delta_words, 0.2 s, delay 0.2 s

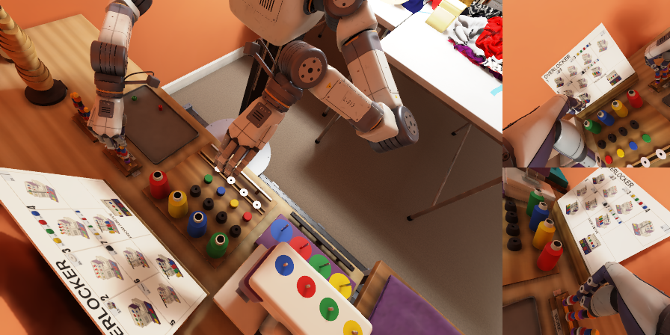R -228 657 419, 0 100 -1, -4 -1 -100, 0, tips 15 41 124, 24 47 125, 6 48 124, -10 41 61, -21 40 55. L 77 476 323, 0 100 0, 67 0 75, 96, tips 15 12 123, 21 -106 124, 4 -106 125, -13 -107 122, -28 -104 102. Base. Camera 1550, 19 85 50, 98 -22 0

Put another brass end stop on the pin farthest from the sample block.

R left 1 down 15 away 2 tipaway 1t501506498i498497499m500499500r500500500l500500500 L left 1 down 1 near 1 tipaway 0 B500500500
